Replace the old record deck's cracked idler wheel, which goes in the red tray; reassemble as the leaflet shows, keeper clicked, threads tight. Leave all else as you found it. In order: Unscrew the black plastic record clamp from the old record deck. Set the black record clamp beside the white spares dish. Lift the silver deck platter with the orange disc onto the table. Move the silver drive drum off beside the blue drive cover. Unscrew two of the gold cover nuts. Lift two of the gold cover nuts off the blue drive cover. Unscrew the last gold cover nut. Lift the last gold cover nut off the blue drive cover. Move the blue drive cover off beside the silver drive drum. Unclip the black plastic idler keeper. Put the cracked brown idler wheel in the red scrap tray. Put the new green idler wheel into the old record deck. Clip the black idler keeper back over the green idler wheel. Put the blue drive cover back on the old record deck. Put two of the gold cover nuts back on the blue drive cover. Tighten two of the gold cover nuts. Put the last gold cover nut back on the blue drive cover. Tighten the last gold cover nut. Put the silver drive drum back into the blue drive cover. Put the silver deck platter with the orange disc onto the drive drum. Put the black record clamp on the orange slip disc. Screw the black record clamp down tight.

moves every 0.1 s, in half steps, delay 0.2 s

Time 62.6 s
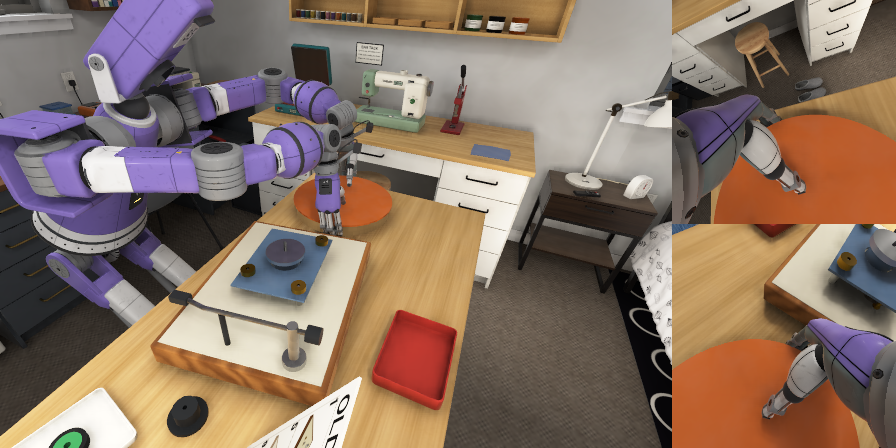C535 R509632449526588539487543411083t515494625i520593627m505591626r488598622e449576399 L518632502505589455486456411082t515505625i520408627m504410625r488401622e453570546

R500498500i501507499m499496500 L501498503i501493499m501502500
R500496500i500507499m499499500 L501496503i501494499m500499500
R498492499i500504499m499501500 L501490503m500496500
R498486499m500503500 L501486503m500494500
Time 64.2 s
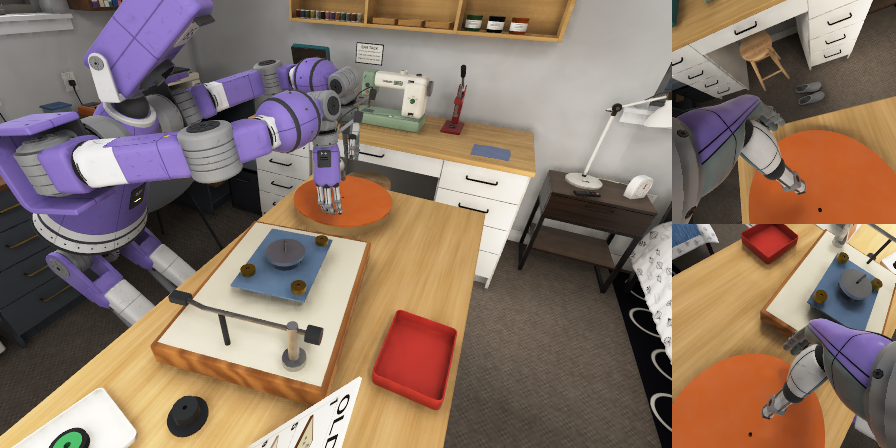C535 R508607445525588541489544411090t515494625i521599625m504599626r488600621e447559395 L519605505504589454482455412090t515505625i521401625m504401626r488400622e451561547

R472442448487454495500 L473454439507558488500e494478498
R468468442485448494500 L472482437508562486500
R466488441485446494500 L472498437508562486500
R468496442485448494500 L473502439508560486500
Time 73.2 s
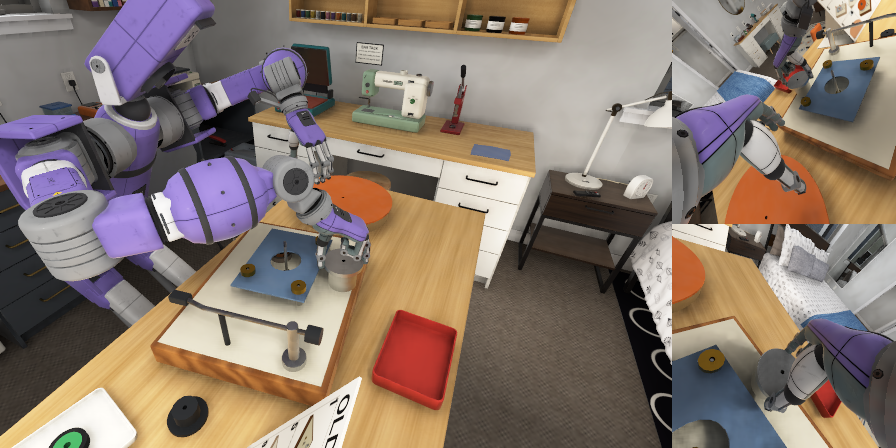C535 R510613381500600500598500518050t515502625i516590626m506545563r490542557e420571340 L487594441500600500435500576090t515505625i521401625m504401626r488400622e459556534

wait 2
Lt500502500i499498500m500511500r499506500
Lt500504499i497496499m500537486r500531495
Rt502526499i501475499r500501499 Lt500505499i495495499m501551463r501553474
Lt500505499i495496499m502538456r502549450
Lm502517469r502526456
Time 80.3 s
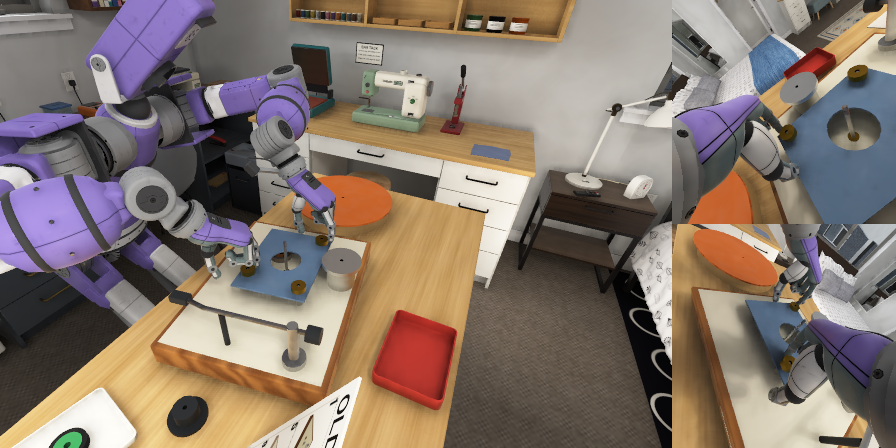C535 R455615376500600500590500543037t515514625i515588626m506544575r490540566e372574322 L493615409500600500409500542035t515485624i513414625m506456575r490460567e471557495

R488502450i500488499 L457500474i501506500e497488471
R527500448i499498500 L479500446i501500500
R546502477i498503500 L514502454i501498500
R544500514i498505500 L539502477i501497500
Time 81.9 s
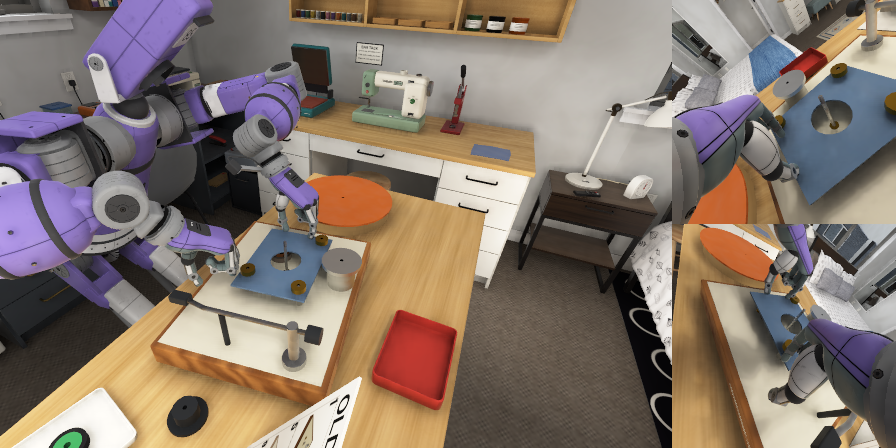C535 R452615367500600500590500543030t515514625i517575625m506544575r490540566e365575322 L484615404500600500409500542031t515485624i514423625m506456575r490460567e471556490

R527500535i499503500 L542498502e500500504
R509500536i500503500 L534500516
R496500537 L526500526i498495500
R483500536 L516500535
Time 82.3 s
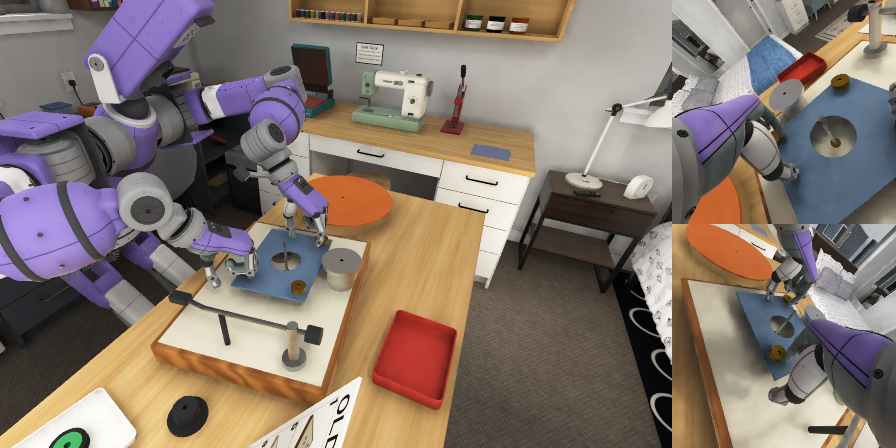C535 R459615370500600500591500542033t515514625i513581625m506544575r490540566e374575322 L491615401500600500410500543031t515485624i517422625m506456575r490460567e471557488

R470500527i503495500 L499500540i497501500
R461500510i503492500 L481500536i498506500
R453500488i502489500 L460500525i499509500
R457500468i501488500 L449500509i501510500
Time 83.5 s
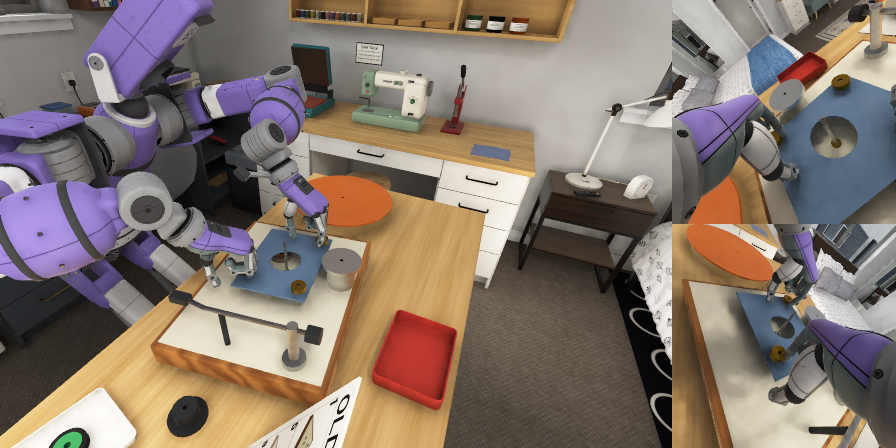C535 R459615371500600500591500542032t515514625i514579625m506544575r490540566e374574322 L491615401499600500410500543031t515485624i518423625m506456575r490460567e471557488

R472500526i503497500 L501500541i497502500
R461500512i503493500 L481500536i497507500
R453500488i502490500 L460500525i499510500
R455500467i500489500 L446500511i501511500
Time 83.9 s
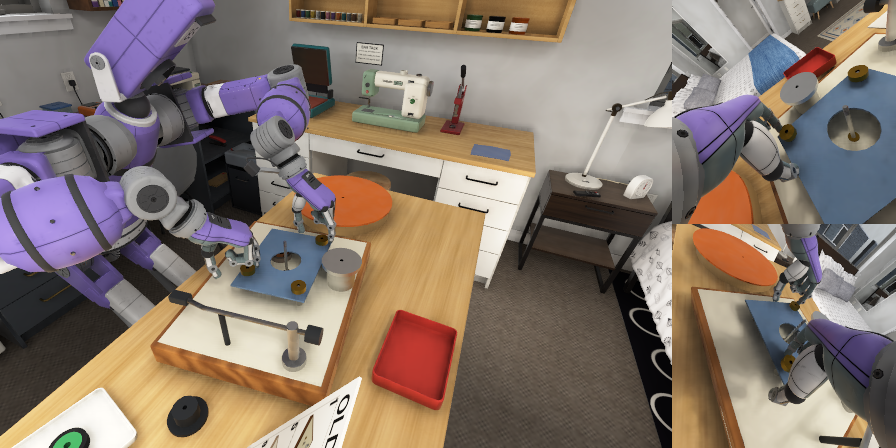C535 R455615376500600500590500543036t515514625i516587625m506544575r490540566e372574322 L493615408500600500409500542036t515485624i513413625m506456575r490460567e471557494

R489500448i499489500 L456498476i502507500e497490471
R526500446i499497500 L477500445i501501500e495490442
R546502477i499502500 L513502451i501498500
R543500515 L541500478i500497500
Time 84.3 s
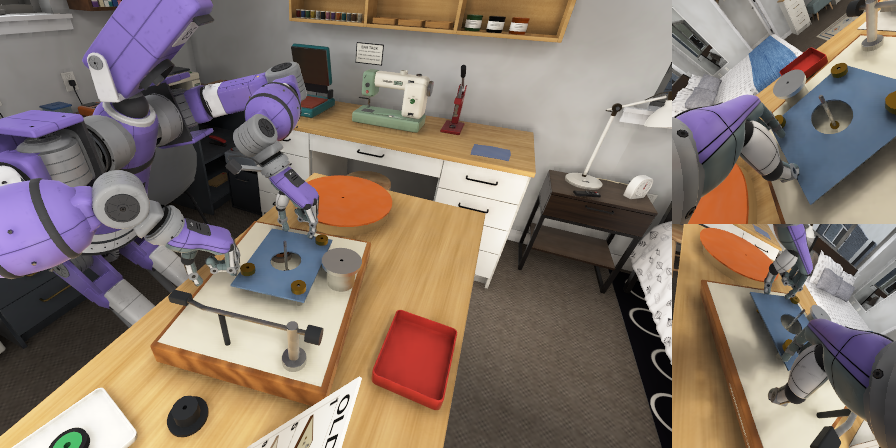C535 R452615367500600500590500543031t515514625i516576625m506544575r490540566e365575322 L484615404500600500409500542030t515485624i515424625m506456575r490460567e470556490

R527500535i499503500 L542500502
R511500537e528492500 L534500516
R494500536i501502500 L526500528i498497500
R484500534 L517500537i497497500
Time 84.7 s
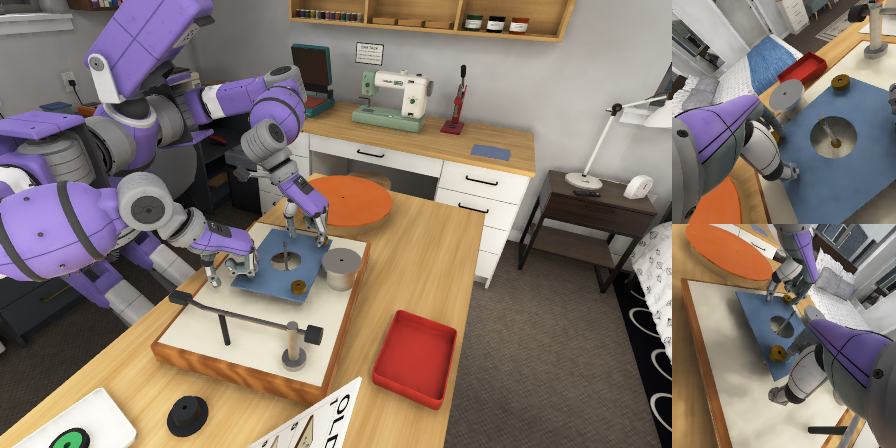C535 R459615370500600500591500542033t515514625i513581625m506544575r490540566e374574322 L491615401499600500410500543031t515485624i517423625m506456575r490460567e471557488

R470500527i503495500 L498502542
R461500512i503491501 L482500538i498507500
R452500489i503489500 L470500531i500509500
R457500468i501487500 L468498526i501509500
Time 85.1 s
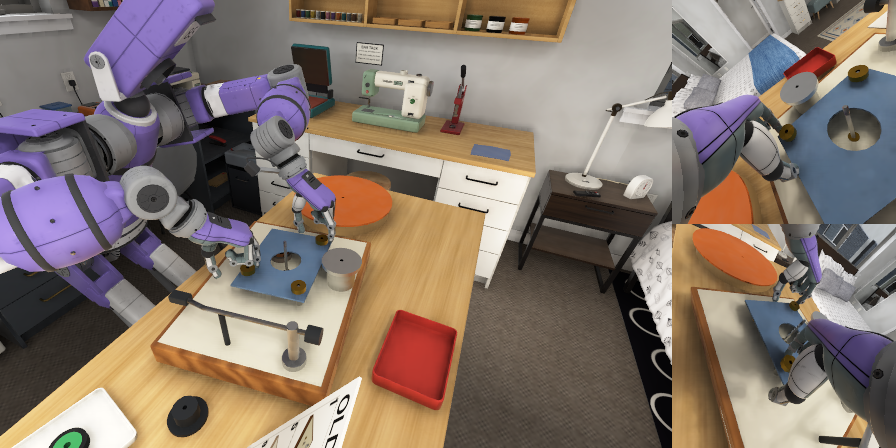C535 R455615376500600500590500543037t515514625i515587625m506544575r490540566e372574322 L493615409500600500409500542035t515485624i513415625m506456575r490460567e471557495

R489500448i499489499 L481498516i501503500
R522500444i499499500 L493500506i501499500
R526502463i499503500
Ri499505500
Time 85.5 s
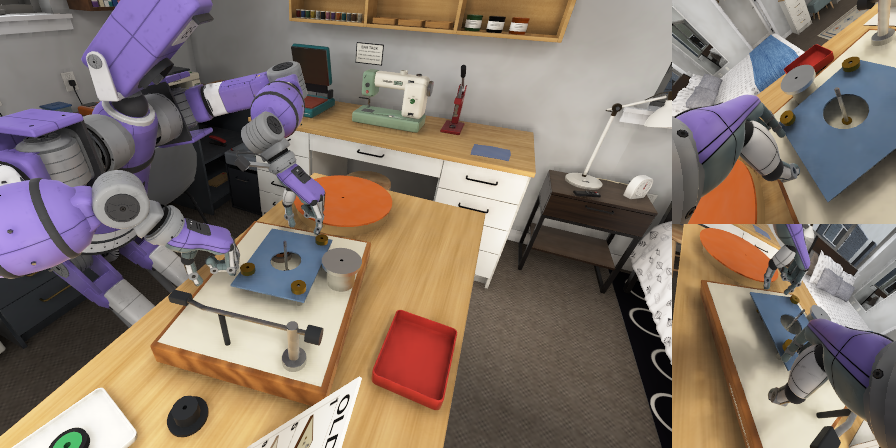C535 R452615367500600500590500543030t515514625i516574625m506544575r490540566e365574322 L488615412500600500409500542031t515485624i515422625m506456575r490460567e471557498

hold
hold
R518500514 L482502486
R536500528 L467502469e497488464
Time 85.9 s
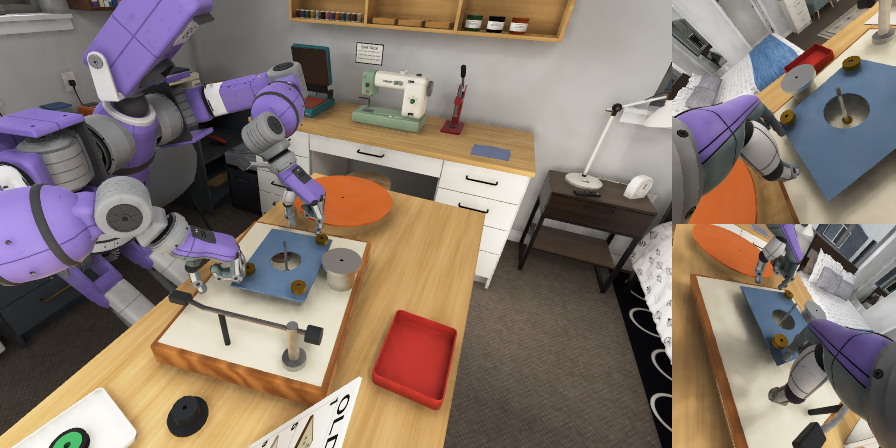C535 R453615365500600500590500543032t515514625i515579625m506544575r490540566e365574322 L488615412500600500409500542032t515485624i515421625m506456575r490460567e471557498

R529500535 L476500453e497492449
R513500538e530494501 L498500447e498502447
R497500535i501503501 L524498462e499504465
R485500531 L542498482
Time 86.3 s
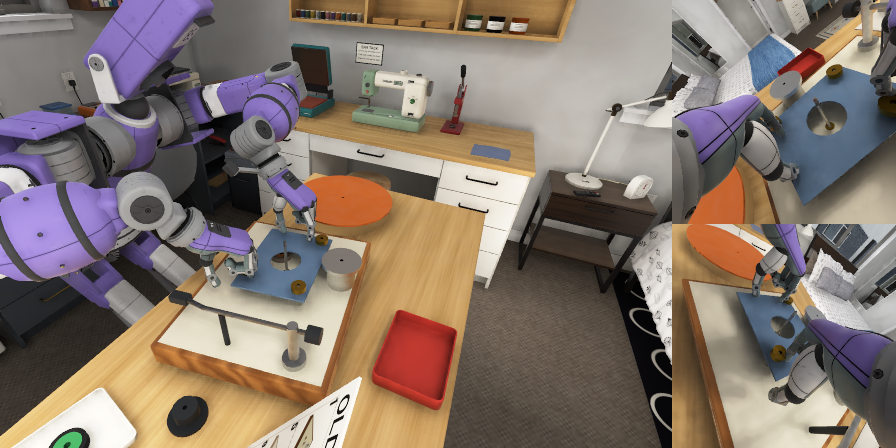C535 R459615371500600500591500542033t515514625i513580625m506544575r490540566e374575322 L484615403500600500409500542032t515485624i515421625m506456575r490460567e470556489

R472500521 L542500504
R462500508i502493500 L533500515
R455500488i502490500 L526500528i498497500
R459500468i500486500 L518502535i498496500
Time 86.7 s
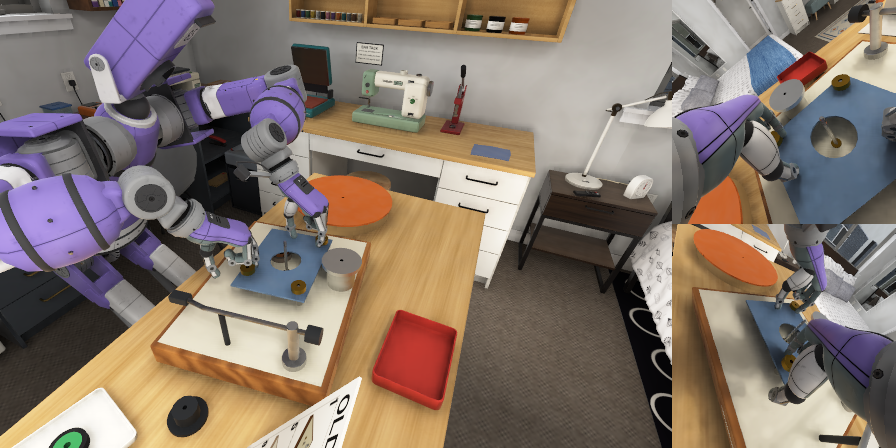C535 R454615376500600500590500543037t515514625i516589626m506544575r490540566e372574322 L491615401499600500410500543030t515485624i518423625m506456575r490460567e471557488

R492500451i499488499 L503502540i497503500
R527500450i499498500 L485502537i497509500
R543500479i499503500 L464502526i498512500
R542500513i499504500 L448502511i500514500e497488507
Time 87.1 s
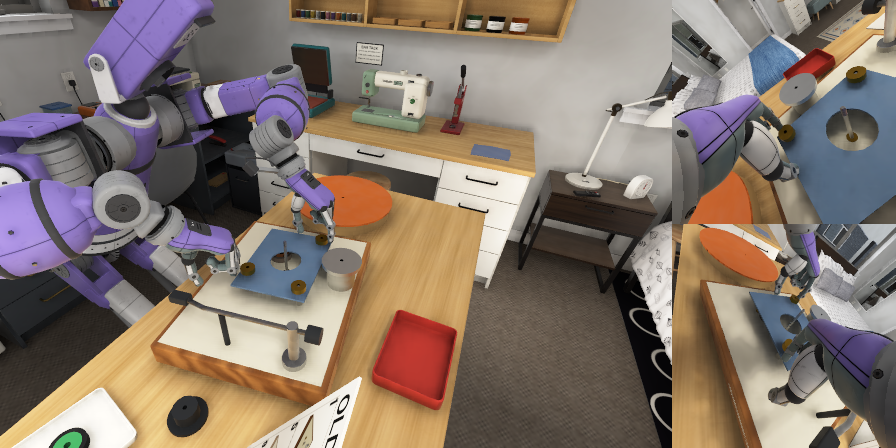C535 R452615367500600500590500543030t515514625i516575625m506544575r490540566e365575322 L493615408500600500409500542037t515485624i514411625m506456575r490460567e471557495

R526500532i499503500 L454500475i502512500e497488471
R510500539i500505500 L476500447i501504500
R497502535i501505501 L510500454i501498500
R484502534i502501500 L537498478i501496500
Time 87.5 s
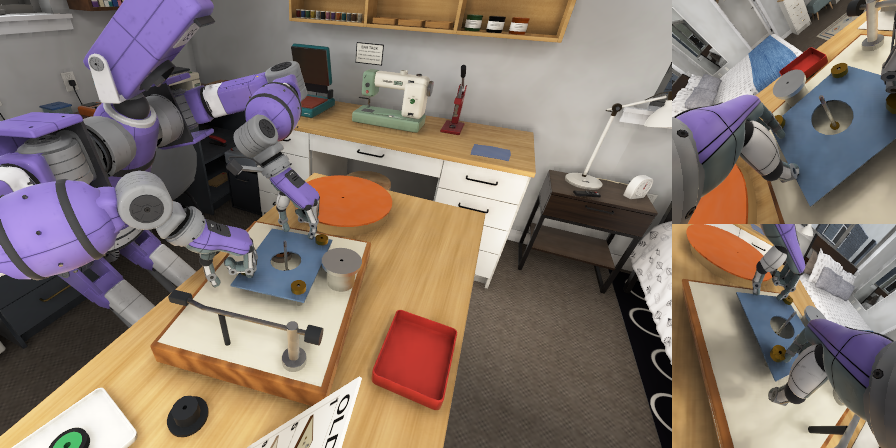C535 R459615370500600500591500542033t515514625i513581625m506544575r490540566e373574322 L484615404500600500409500542030t515485624i514425625m506456575r490460567e471556490

R471500525i503495500 L542498502
R462500508i502492500 L535500514i499496500
R458500485i501490500 L526500526i498495500
R461500467i499490500 L520500536i497494500
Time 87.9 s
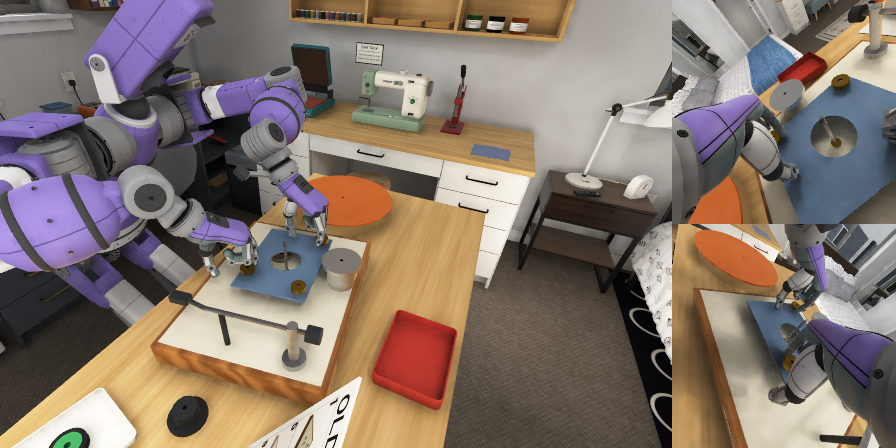C535 R454615376500600500590500543036t515514625i517586625m506544575r490540566e372575322 L491615401499600499410500543030t515485624i518425625m506456575r490460567e471558488

R493500454i499495500 L508502544e500494532
R525500454i499500500 L486502540i497507500e498490532
R543500479i499503500 L463502528i498510500e497490523
R540500512 L448502511i499512500e498492510
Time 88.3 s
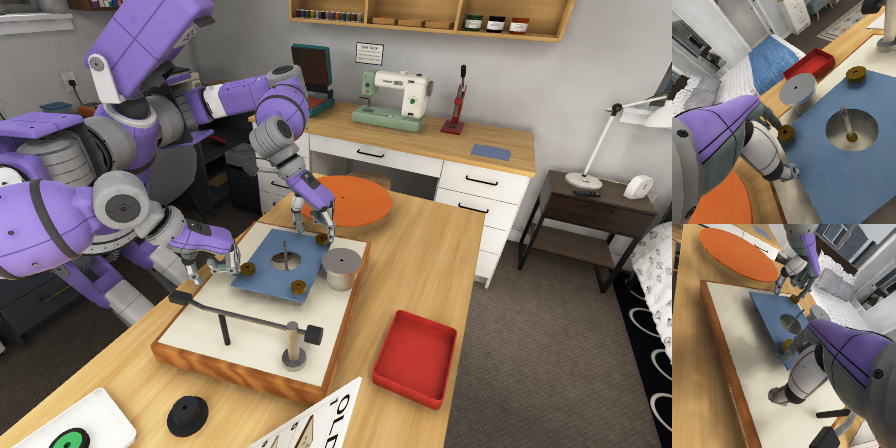C535 R453615367500600500590500543031t515514625i516576625m506544575r490540566e365575322 L493615408500600500409500542037t515485624i514411625m506456575r490460567e471557494

R528500533 L454500475i501512500e499494471
R509502536 L476500447i501505500e498498445
R495502535 L510500454i501500500e498502452
R484500530 L537498478i501498500
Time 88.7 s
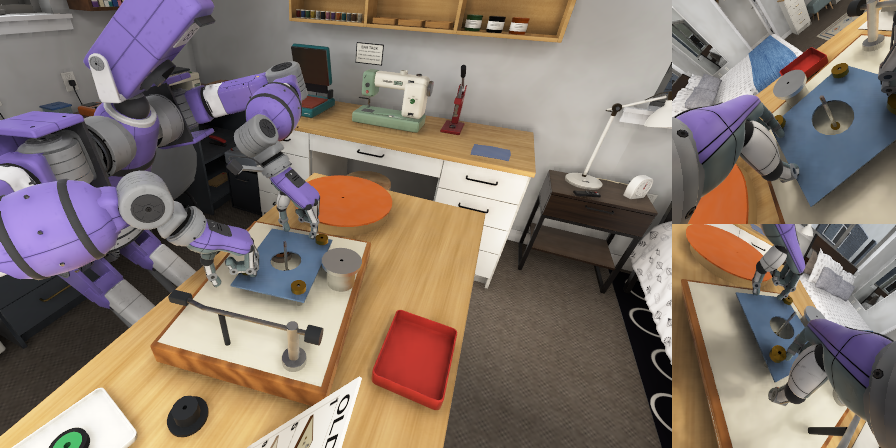C535 R459615371500600500591500542035t515514625i513584625m506544575r490540566e374574322 L485615404500600500409500542031t515486624i514423625m506456575r490460567e471556490

R472500521i502492500 L542498502i501498500
R463500507i502490500 L535500514i500495500
R456500486i501488500 L528502526
R460500466i499488500 L520502536i498493501
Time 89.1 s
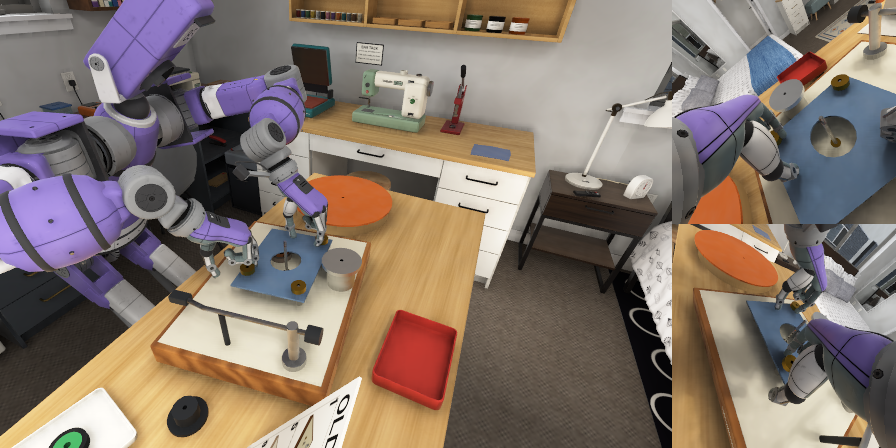C535 R454615376500600500590500543036t515514625i517585626m506544575r490540566e372575322 L491615401499600499410500543029t515485624i518425625m506456575r490460567e471557488

R493500454i499495499 L508502544i495497500
R528500453i499502500 L488502540i495506500
R542500480i499505500 L463500528i497511500
R540500512 L448500511i500510500e496486505
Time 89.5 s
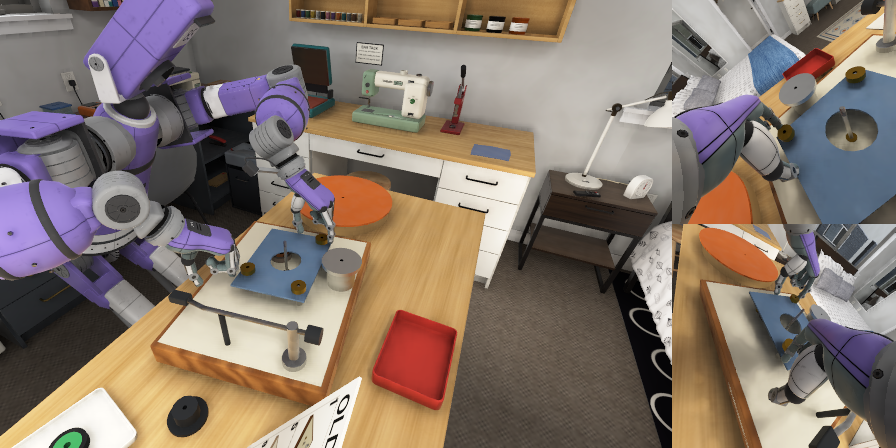C535 R453615367500600500590500543030t515514625i516574625m506544575r490540566e365575322 L492615408500600500409500542036t515485624i513412625m506456575r490460567e471558494

R528500533e546492499 L456500476i501507500
R511500537i500502500e530490499 L478500448i501502500
R494500536i502501500 L512500455i501499500
R484500530 L537500478
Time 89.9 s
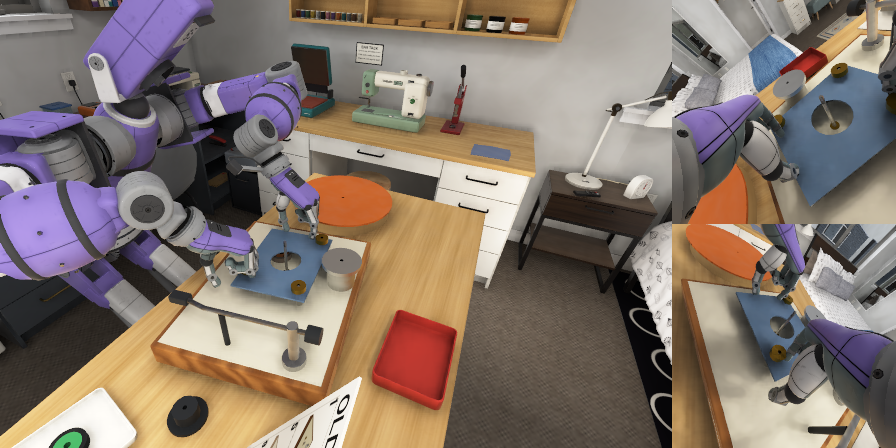C535 R459615371500600500591500542034t515514625i513583625m506544575r490540566e374574322 L485615404500600500409500542031t515485624i514422625m506456575r490460567e470555490

R472500521i503492501 L541498499i501499500
R463500507i502490501 L535500514
R456500486i500489500 L526500528i499497500
R461500469i499489499 L516500535
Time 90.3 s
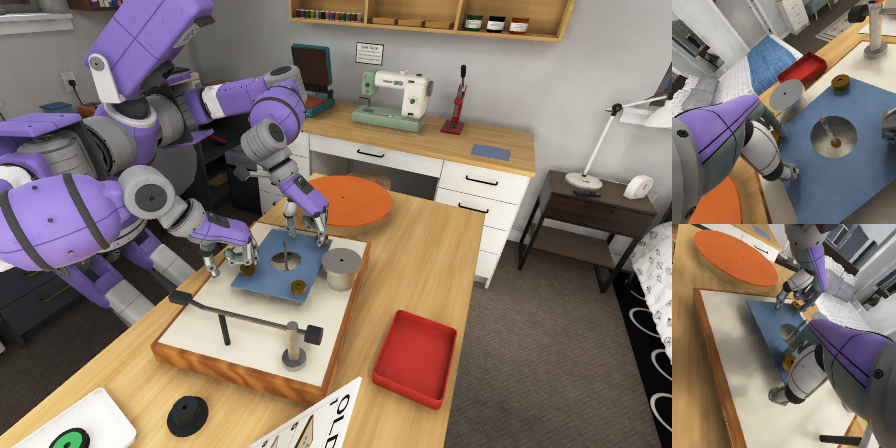C535 R454615376500600500590500543035t515514625i517585626m506544575r490540566e372574322 L491615401500600500410500543032t515485624i518420626m506456575r490460567e471558488

R491500453i499495499 L497500535i498506500
R525500450i499502500 L481500531i499509500
R544500477i499504500 L461500523i500510500e496486520
R542500513i499504500 L449500509i502510500
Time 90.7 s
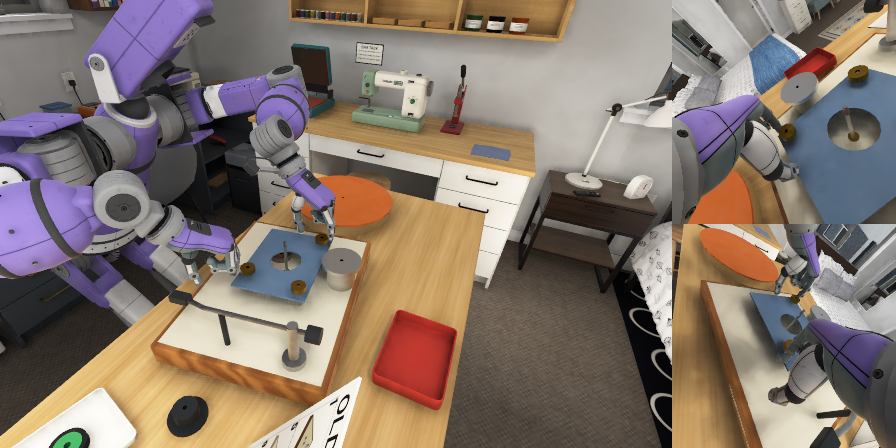C535 R452615367500600500590500543030t515514625i516575625m506544575r490540566e365575322 L492615409500600500409500541035t515485624i513415625m506456575r490460567e471558495

R528500533 L456500476i502506500
R511500537i500502500 L478500448i501500500
R496500537 L511500452i500497500
R484500530 L537500478i500496500
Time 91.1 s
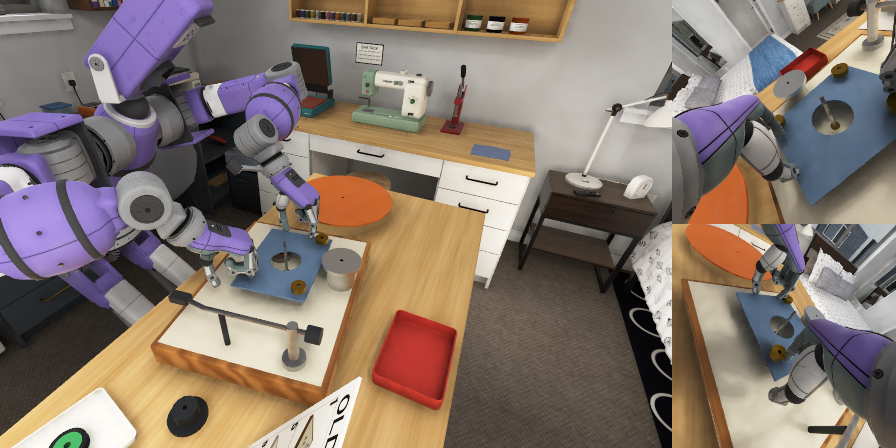C535 R459615371500600500591500542034t515514625i513583625m506544575r490540566e374574322 L484615404500600500409500542030t515485624i515425625m506456575r490460567e471556490

R470500520i502493501 L542500502
R467500513i502491501 L533500513
R493502519i501489500 L524500525e500494526
R522502526i500489500 L516502535
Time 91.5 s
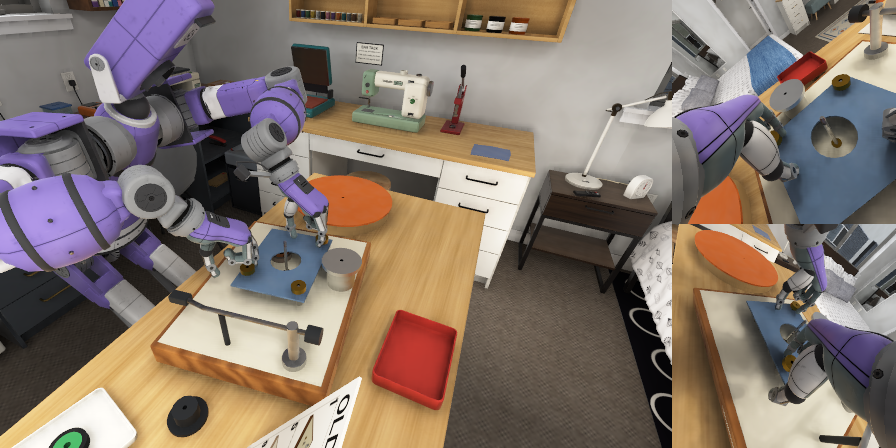C535 R454614376500600500590500543036t515514625i516585626m506544575r490540566e372574322 L491615401500600500410500543032t515485624i517420626m506456575r490460567e471558488

R544500509i499496499 L498500536i497506500
R546500482i499502500e532492502 L488500534i499509500
R528500479i499504500 L508500518i500510500
R511498489 L532500500i501508500
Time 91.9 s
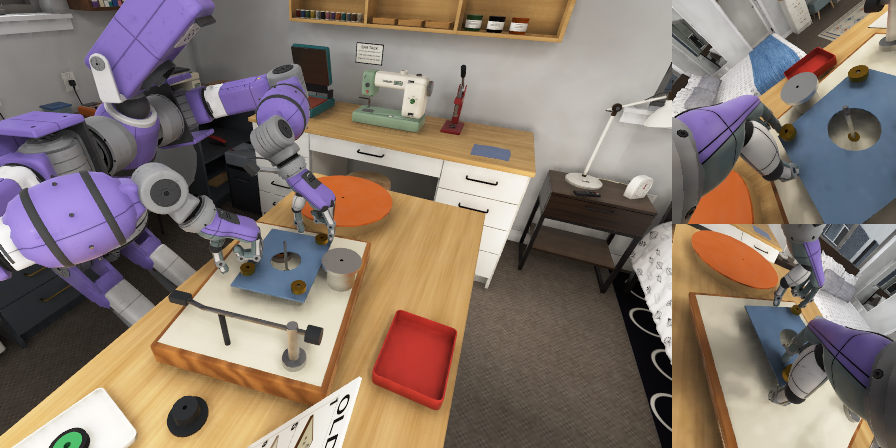C535 R462615377499600500590501543031t515514625i516576625m506544575r490540566e380574323 L493615408500600500409500542034t515486624i513417625m506456575r490460567e471557494

L534502470i501502500
L516500450i501498500
L502500462
L499500487
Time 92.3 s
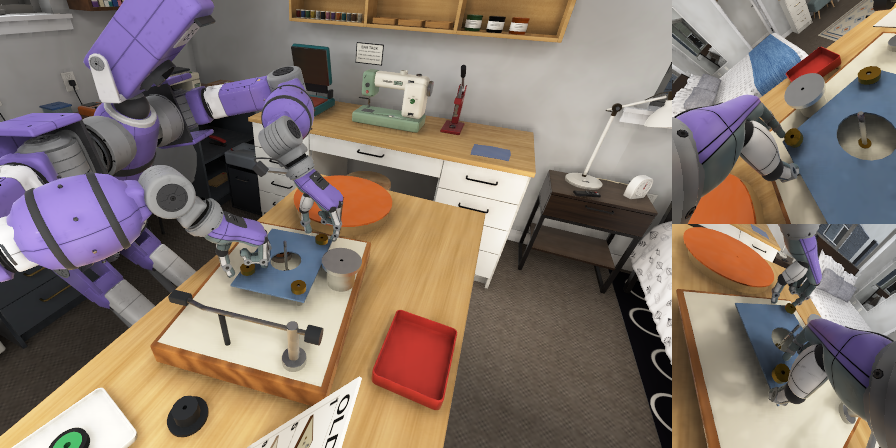C535 R463615376499600500590500543032t515514625i515579626m506544575r490540566e381573323 L498615403499600500409499542031t515485624i515423625m506456575r490460567e471559489

hold
hold
Rt500503500i500497500 Lt500497500i500503500
Rt500506500i500495500 Lt500495500i500505500
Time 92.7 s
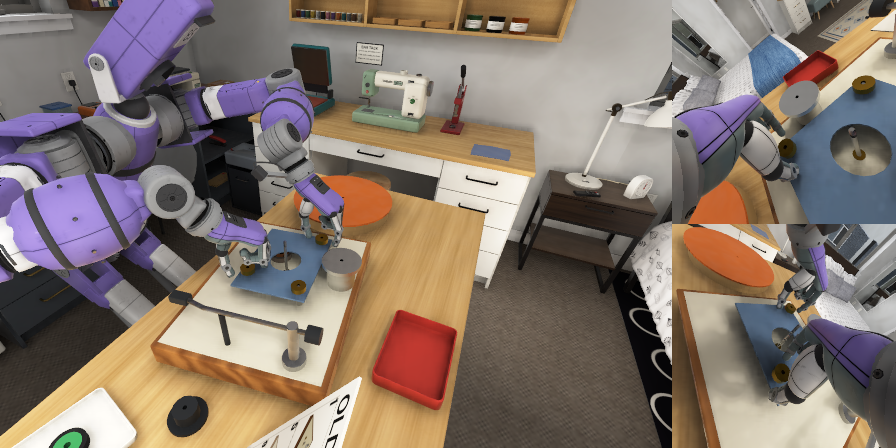C535 R463615376500600500590500543032t515514625i515579626m506544575r490540566e381573323 L498615402500600500409500542032t515485624i515421625m506456575r490460567e471559488

Ri500495500 Li500505500
Rt500505500i500494500 Lt500496500i500505500
Rt500505500i500494500 Lt500497500i500505500
Rt500505500i500494500 Lt500497500i500505500
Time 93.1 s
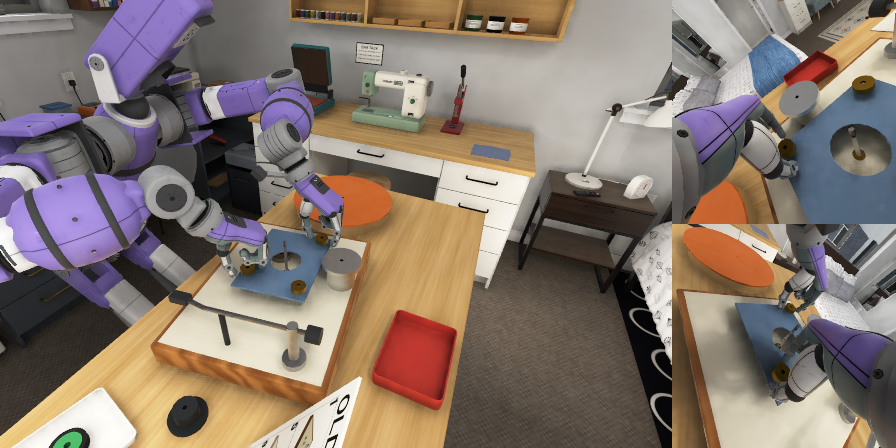C535 R463615376500600500590500543024t515520625i515573626m506544575r490540566e381573323 L498615402500600500409500542024t515481624i515426625m506456575r490460567e471559488

Rt500505500i500494500 Lt500497500i500505500
Rt500505500i500494500 Lt500497500i500505500
Rt500505500i500494500 Lt500497500i500505500
Rt500506500 Lt500497500i500505500
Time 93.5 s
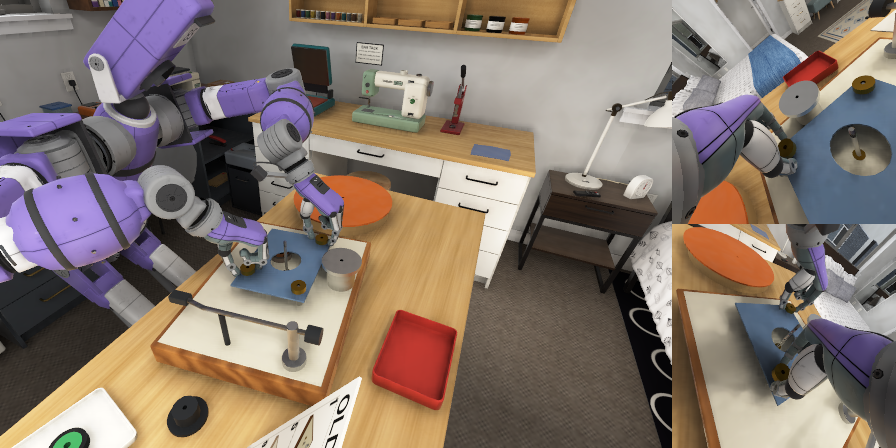C535 R463615376500600500590500543014t515526625i515566626m506544575r490540566e381573323 L498615402500600500409500542018t515477624i515432625m506456575r490460567e471559488

Rt500504499i500495499m500500499 Lt500497500i500501500
Rt501508497i501491497m500500497r500500498 Lt500496500
Rt501512496i502487495r500500497
Ri502488496m500500497r500500497 Lt499500500i500504499r500500499
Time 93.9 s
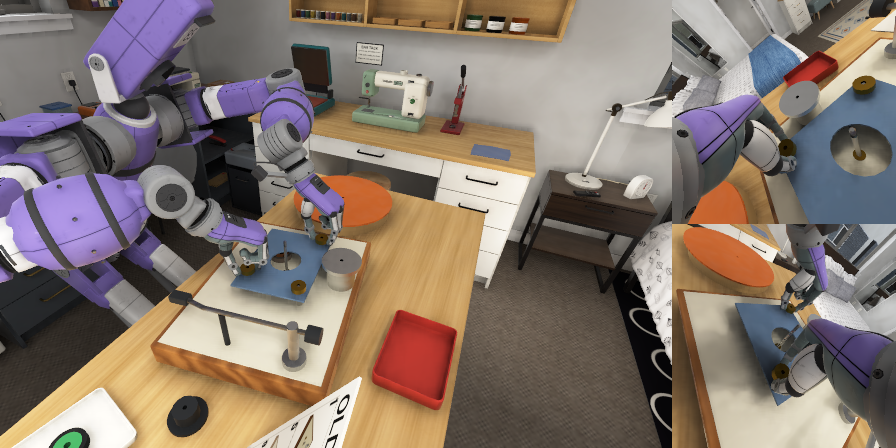C535 R463615376500600500590500543012t515527625i515565626m506544574r490540565e381573323 L498615402500600500409500542014t515474624i515434626m506456575r490460567e471559488

Rm500500497r500500497 Lt500496499i501508498m500500498r500500498
Rm500500497r500500497 Lt501492498i502512497m500500497r500500497
R500500500500496500500m500500497r500500497 L500500500500496500500t501489498i502513497m500500497r500500497
R500500500500476500500 L500500500500476500500m500500497r500500497e496490479
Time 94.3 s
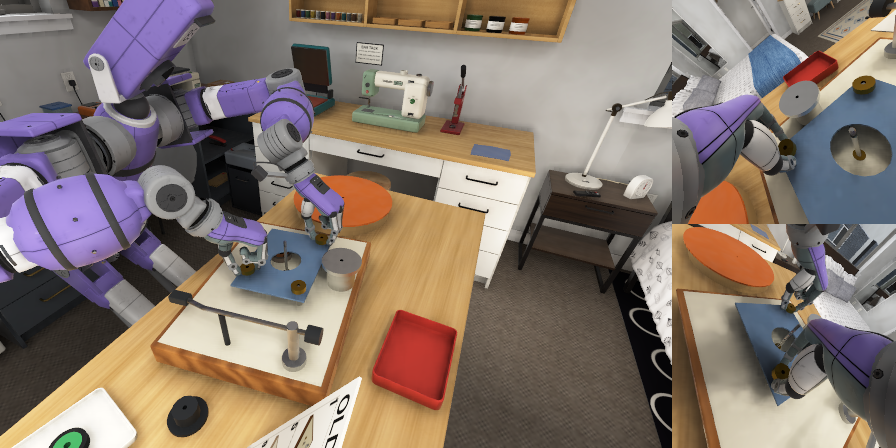C535 R463615376500600500590500543012t515527624i515564625m506544570r490540561e381573323 L498615402500600500409500542012t515473624i516435625m506456573r490460565e471559488

R500498500500452500500m500500497r500501497 L498500499500452500500m500500497r500500497
R500498500500442500500 L498500499500442500500t501490497m500500497r500500497
R500500500500442500500m500500497r500501498 L500498500500442500500m500500497r500500497
R500498500500452500500 L500498500500452500500e489494452
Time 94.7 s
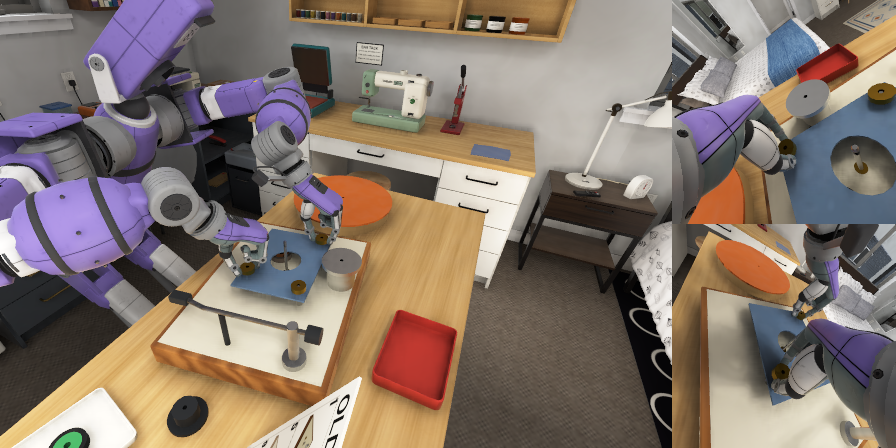C535 R463615376500600500574500567012t515527624i515564625m506544566r490541558e383574323 L498615402500600499401500514012t515472624i516436626m507456569r490460561e470557481

R500496500500466500500m500501497r500501499 L499496497500466500500m500500497r500499497
R500490500500482500500 L498488499503482499500
R500484500 L500482500m500500497
R494476500500502500500 L506476502500504500500m500500497r500499499
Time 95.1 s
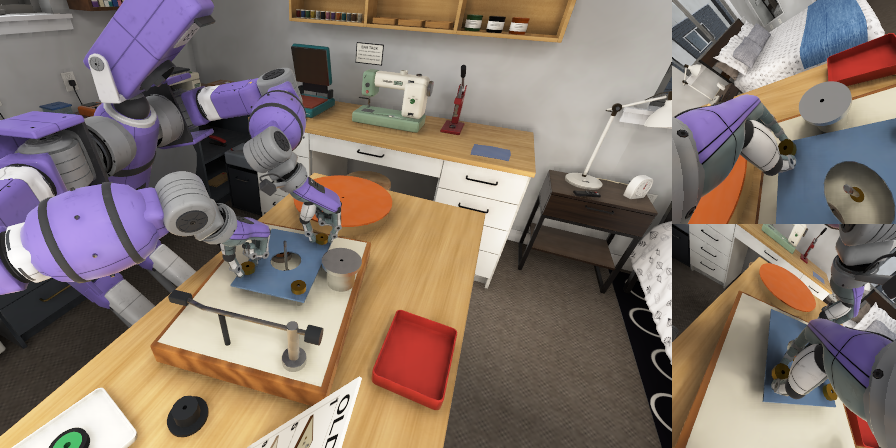C535 R463614376500600500554500584012t515527624i515564625m506545563r490542556e387574324 L498614402500600500401500488012t515473624i516436626m507456566r490459557e468556474

R485476500500506500500 L512476507500512500500
R468486504500512500500 L529484514500526500500
R452496507500516500500 L542494519500542500500
R441502506500520500500 L552498525500552500500e514512566
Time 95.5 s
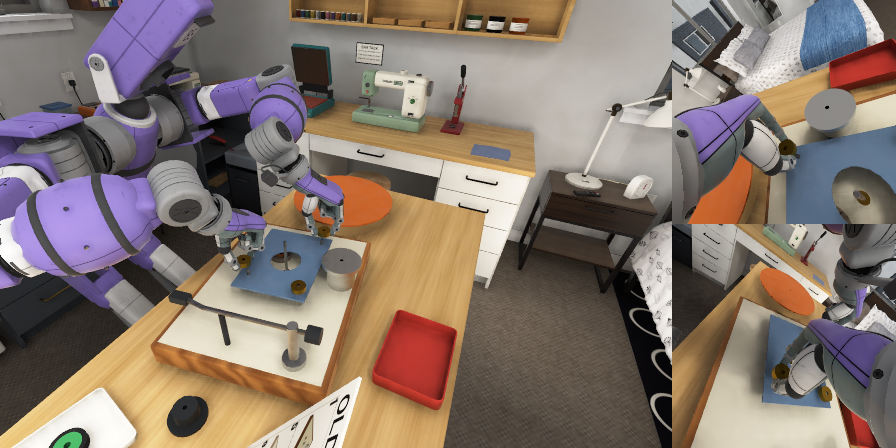C535 R460610376500600500558500582012t515527624i515564625m506545563r490542556e383573323 L501609403500600500400500497012t515473624i516436626m507456563r490458556e469555478

R441508506500522500500 L556502527498554499500e511512563
R453526505500516500500 L550520525498546499500
R471542503500510500500 L536538517498534499500
R487552501 L520554508500518500500
